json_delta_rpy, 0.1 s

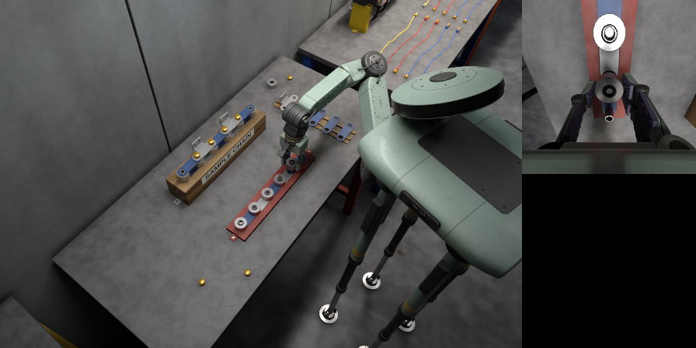R 468 170 64, 0 -1 -100, 96 30 0, 42. Base. Camera -203 782 1259, 47 -33 -81, -58 -82 0

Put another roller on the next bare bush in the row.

{"arm": {"position": {"x": 0.0, "y": -0.3, "z": -4.7}, "grip": 0.27}}
